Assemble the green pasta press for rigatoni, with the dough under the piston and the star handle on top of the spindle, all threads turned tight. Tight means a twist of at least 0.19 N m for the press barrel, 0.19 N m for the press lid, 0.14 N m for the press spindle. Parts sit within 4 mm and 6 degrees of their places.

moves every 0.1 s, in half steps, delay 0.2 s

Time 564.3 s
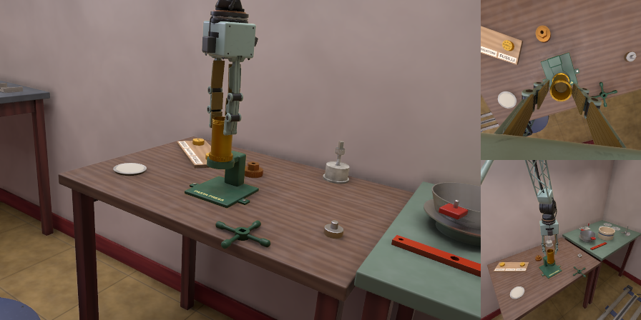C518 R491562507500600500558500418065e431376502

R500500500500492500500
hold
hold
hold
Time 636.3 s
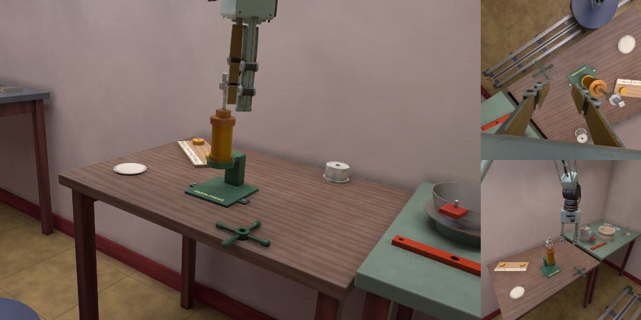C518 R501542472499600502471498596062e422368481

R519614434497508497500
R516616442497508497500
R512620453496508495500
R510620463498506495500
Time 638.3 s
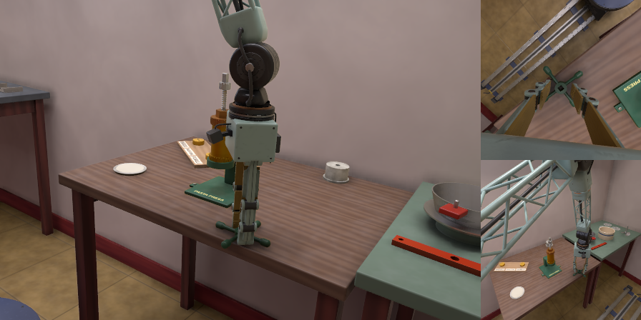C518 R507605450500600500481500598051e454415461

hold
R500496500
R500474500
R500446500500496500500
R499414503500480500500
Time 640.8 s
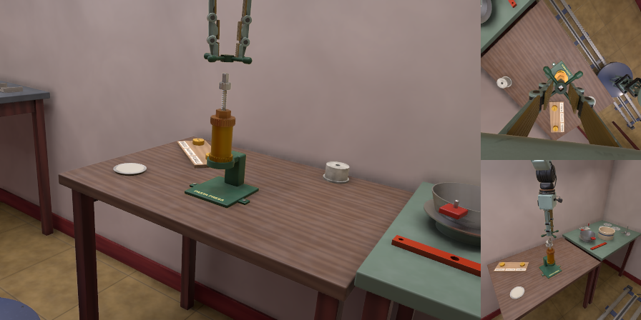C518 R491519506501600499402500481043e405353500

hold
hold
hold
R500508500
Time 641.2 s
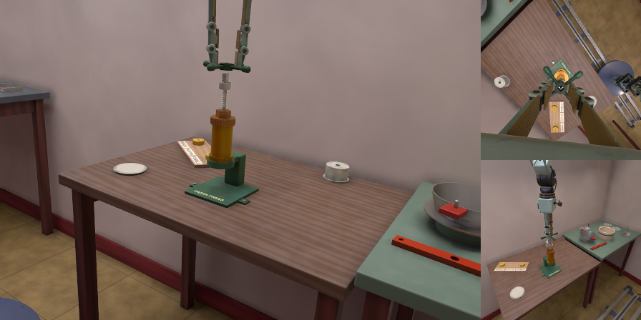C518 R491523507500600500402500482043e407355500

R500516500
R500522500
R499522498
R500522500
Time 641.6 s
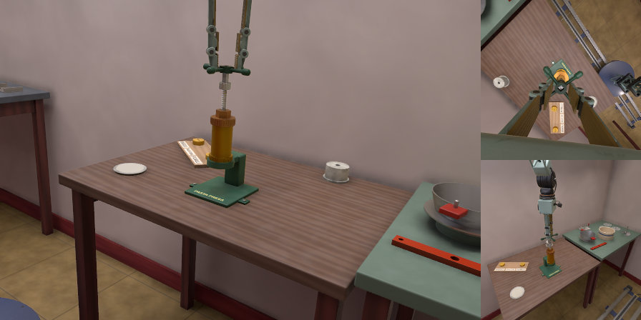C518 R491525507500600500402500482043e408356500

R500526500
R500530500
R500528500
hold
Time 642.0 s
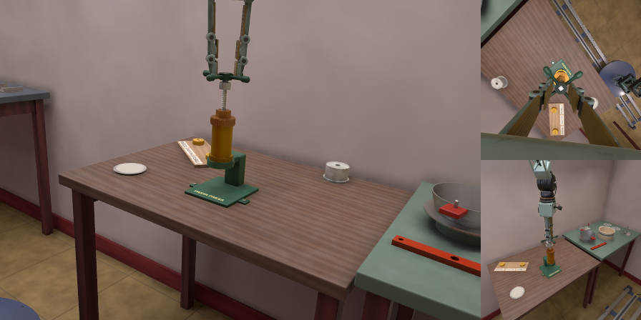C518 R491529506500600500402500482043e411358500

hold
R500510500
R500506500500500500521
R500504500
hold
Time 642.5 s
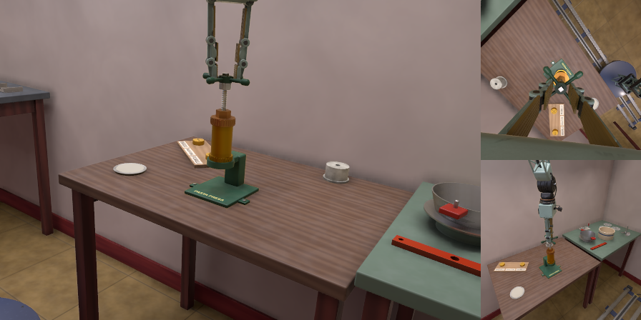C518 R491530506500600500402500482043e412358500

hold
hold
hold
hold
hold
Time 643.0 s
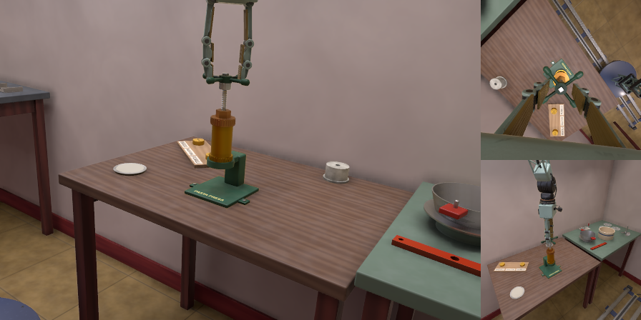C518 R491531506500600500402500482064e412359500

R500474500
R500444500500500500536
R498414501
R500406500
R500416500
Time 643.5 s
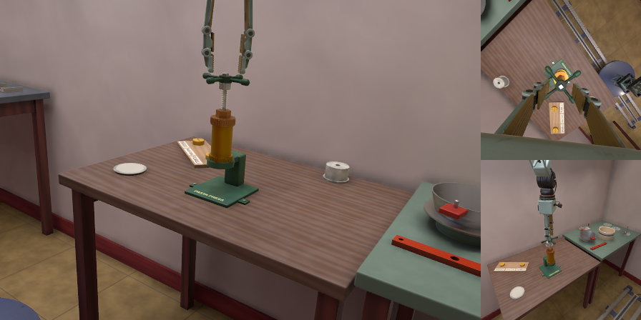C518 R491525506501600500402501482064e409356500

R500438500
R502468499
hold
R500500500
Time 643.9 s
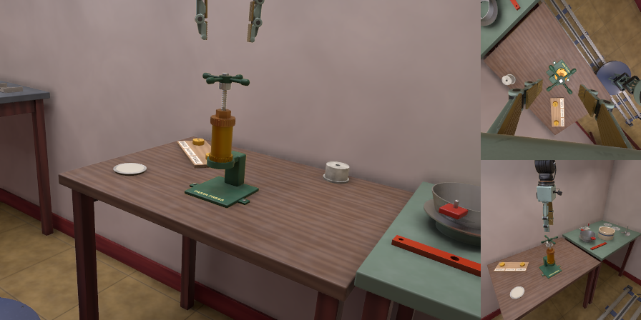C518 R491506507501600500402501482100e399349499

hold
hold
hold
hold
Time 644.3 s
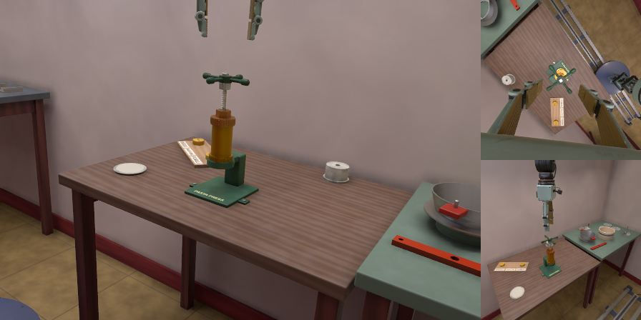C518 R491506506500600500402500482100e398348499

hold
hold
hold
hold
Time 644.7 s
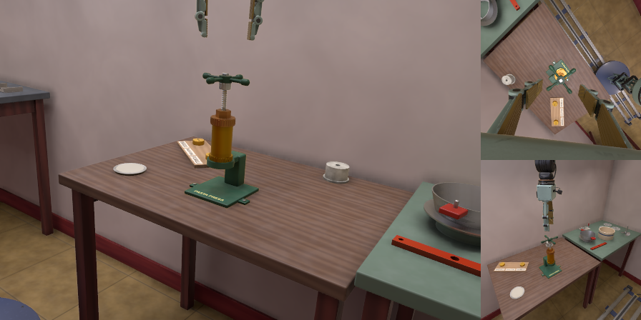C518 R491506506500600500402500482100e398348499

hold
hold
hold
hold
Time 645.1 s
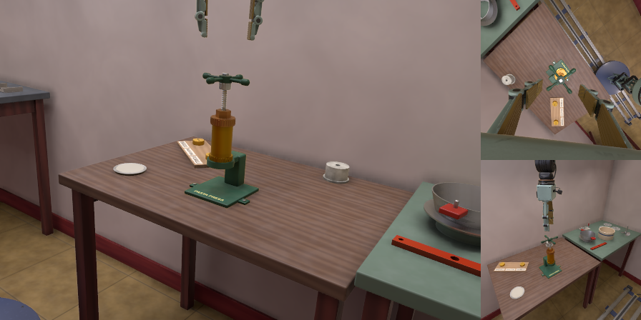C518 R491506506500600500402500482100e398348499

done
